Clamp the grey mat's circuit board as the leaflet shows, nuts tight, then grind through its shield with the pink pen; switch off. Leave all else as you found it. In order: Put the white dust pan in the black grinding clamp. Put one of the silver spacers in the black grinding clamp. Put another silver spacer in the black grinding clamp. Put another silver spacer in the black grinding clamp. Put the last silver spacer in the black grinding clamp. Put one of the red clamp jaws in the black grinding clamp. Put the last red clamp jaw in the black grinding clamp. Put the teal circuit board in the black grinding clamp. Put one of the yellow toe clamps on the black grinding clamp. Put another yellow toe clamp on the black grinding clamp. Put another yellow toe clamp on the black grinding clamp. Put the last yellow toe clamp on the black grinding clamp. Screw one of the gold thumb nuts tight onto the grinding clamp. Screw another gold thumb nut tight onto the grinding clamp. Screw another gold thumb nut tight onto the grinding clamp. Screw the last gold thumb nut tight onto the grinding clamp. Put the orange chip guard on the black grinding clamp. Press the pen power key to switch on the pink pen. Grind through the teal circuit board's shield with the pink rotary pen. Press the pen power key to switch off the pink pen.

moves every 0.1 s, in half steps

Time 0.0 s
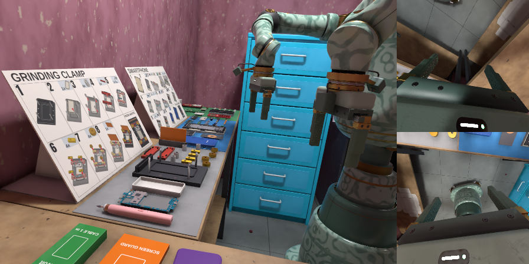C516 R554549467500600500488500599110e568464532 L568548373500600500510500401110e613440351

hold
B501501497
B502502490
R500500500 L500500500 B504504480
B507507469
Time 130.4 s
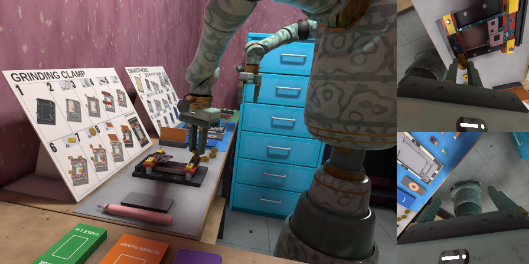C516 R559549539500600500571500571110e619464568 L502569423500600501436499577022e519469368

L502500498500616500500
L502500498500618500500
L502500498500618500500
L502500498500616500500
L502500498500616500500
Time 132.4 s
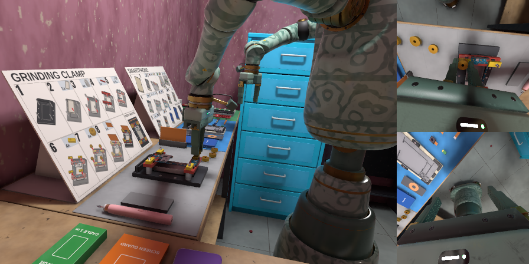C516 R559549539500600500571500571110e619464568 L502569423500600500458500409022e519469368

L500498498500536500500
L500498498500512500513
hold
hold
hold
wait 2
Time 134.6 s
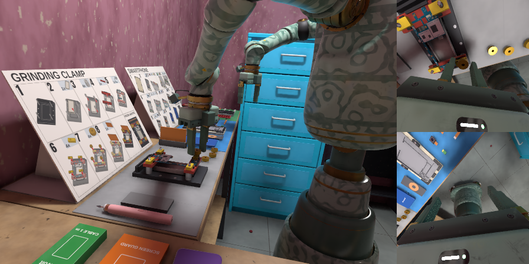C516 R559549539500600500571500571110e619464568 L502569423500600500563499578035e519469368

L500500500500384502500
L502500500500384500500
L500498500500382500500
L500498500500382500500
L500500500500384500500
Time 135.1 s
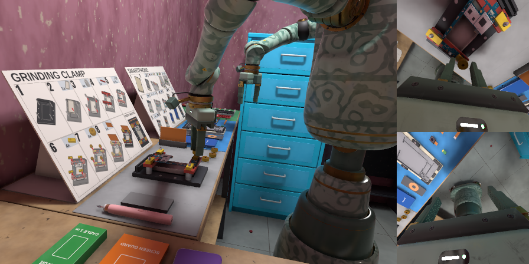C516 R559549539500600500571500571110e619464568 L502569423500600500460500591035e519469368

L502500500500384500500
L502500500500382500500
L500498500500382500500
L500498500500388500500
L500500498500408500500
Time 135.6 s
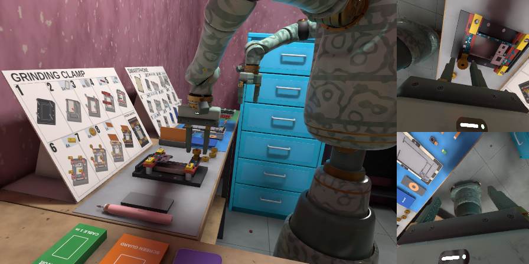C516 R559549539500600500571500571110e619464568 L502569423500600500400500507035e519469368

L502500498500434500500
L502498500500464500500
L500498500500488500481
L500500500
hold
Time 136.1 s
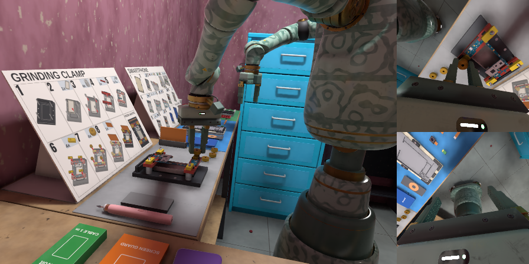C516 R559549539500600500571500571110e619464568 L502569423500600500403500475022e519469368

L500500500
L500500500500500500500
hold
L500500500500500500490
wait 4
L500500500500548500500
L500500500500598500500
L500500500500616500500
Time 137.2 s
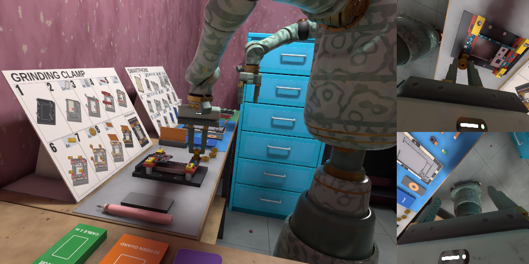C516 R559549539500600500571500571110e619464568 L502569423500600500402500521022e519469368

L500500500500616500500
L500500500500616500500
L502500500500618500500
L502500500500618500500
L502500500500618500500
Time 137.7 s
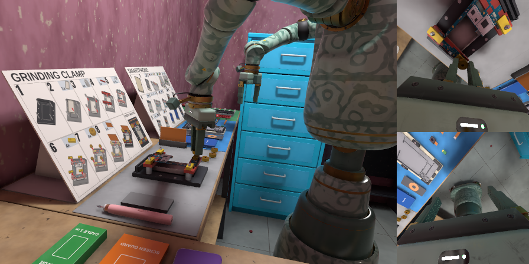C516 R559549539500600500571500571110e619464568 L502569423500600500475500597022e519469368

L502500500500618500500
L502500498500616500500
L502500498500618500500
L502500498500618500500
L502500498500618500500
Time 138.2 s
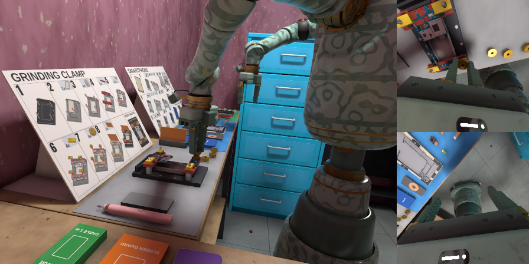C516 R559549539500600500571500571110e619464568 L502569423500600500575500566022e519469368

L502500498500616500500
L502500498500616500500
L502498496500616500500
L500498496500618500500
L500498496500618500500
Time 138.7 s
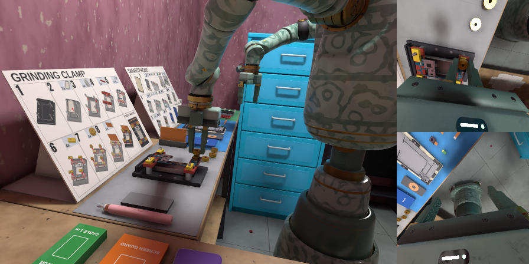C516 R559549539500600500571500571110e619464568 L502569423500600501593500464022e519469368

L500498496500618500500
L500498496500618500500
L500498496500616500500
L500498498500616500500
L498498498500616502500
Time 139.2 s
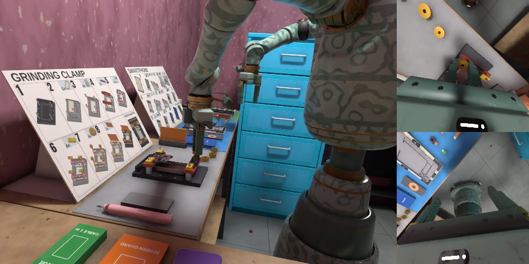C516 R559549539500600500571500571110e619464568 L503569423500600500510500401022e519469368

L498498498500614502500
L498498498500594500500
L498498498500568500500
L498498498500536502500
L498498498500512502513
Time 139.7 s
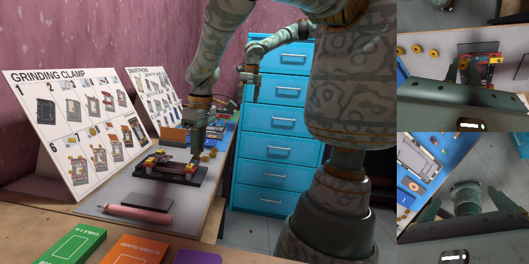C516 R559549539500600500571500571110e619464568 L503569423500600500449500414023e519469368

hold
hold
hold
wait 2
L502500500500452500500
L502500500500402500500
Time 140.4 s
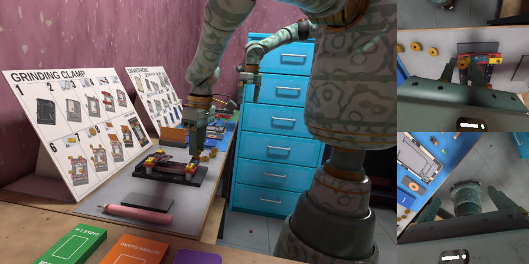C516 R559549539500600500571500571110e619464568 L502569423500600500461500408035e519469368

L502498500500384500500
L500498500500382500500
L500500500500382500500
L500500500500384500500
L500498500500384500500
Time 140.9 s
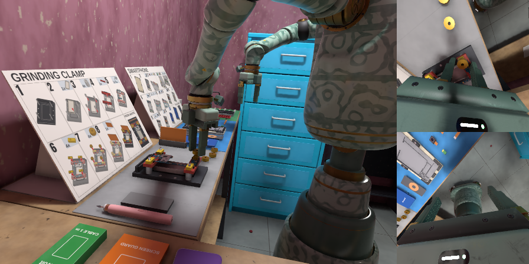C516 R559549539500600500571500571110e619464568 L502569423500600500564500424035e519469368

L500498500500384500500
L502500500500382502500
L502500500500382502500
L500498500500382500500
L500498500500384500500
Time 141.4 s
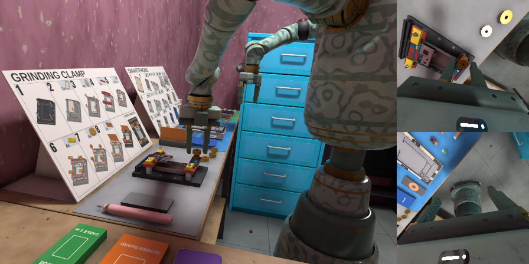C516 R559549539500600500571500571110e619464568 L502569423500600500599500512035e519469368

L502500500500382500500
L502500500500384500500
L500500500500384500500
L500498500500382502500
L500498500500382502500
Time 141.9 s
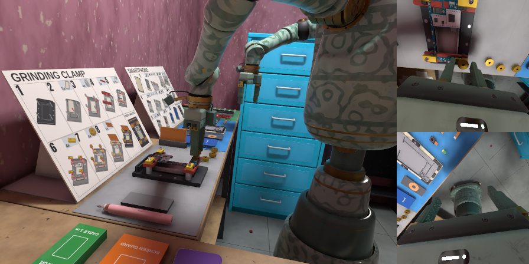C516 R559549539500600500571500571110e619464568 L502569423500600500524500597035e519469368

L500498500500384500500
L500500500500382500500
L502500500500384500500
L502500500500382500500
L500498500500382500500
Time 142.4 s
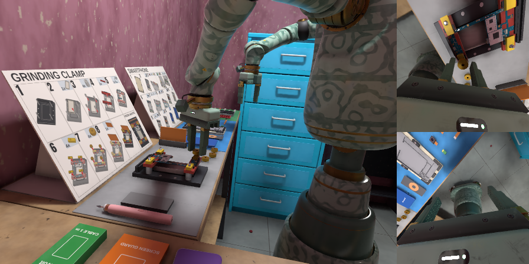C516 R559549539500600500571500571110e619464568 L502569423500600500424500565035e519469368

L500500500500384500500
L502500498500388500500
L502500498500406500500
L500498500500432500500
L500498500500464500500
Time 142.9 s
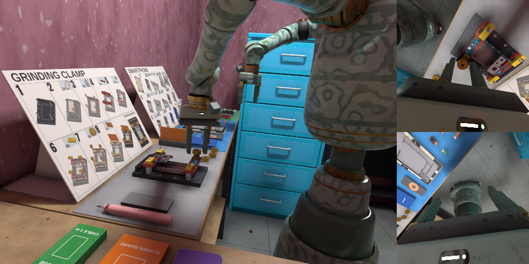C516 R559549539500600500571500571110e619464568 L502569423500600500401500485035e519469368

L500500500500490500481
L502500500
hold
L500498500500500500500
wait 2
L500498500500548500490
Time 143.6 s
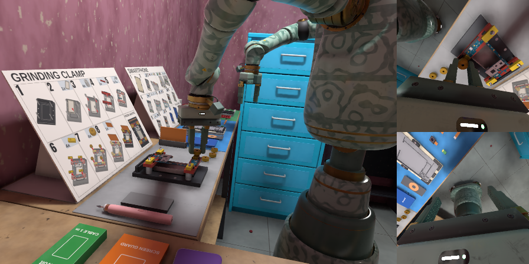C516 R559549539500600500571500571110e619464568 L502569423500600500403500475023e519469368

L500498500500598500500
L500498500500616500500
L500498500500616500500
L500498500500616500500
L502498500500616500500
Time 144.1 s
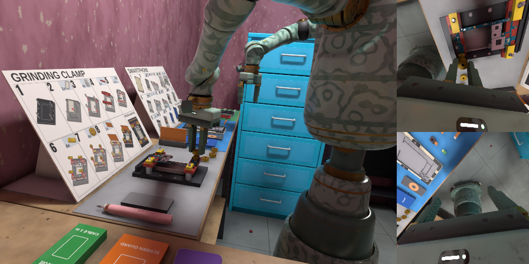C516 R559549539500600500571500571110e619464568 L502569423500600500428500569022e519469368

L502498500500616500500
L502498498500618500500
L502498498500616500500
L502498498500616500500
L502498498500616500500
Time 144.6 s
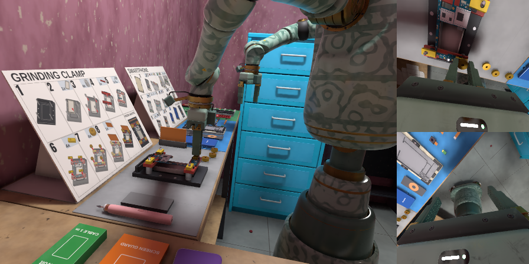C516 R559549539500600500571500570110e619464568 L502569423500600500528500596022e519469368

L502498498500616500500
L502498498500616500500
L502498498500616500500
L502498498500616500500
L502498498500618500500
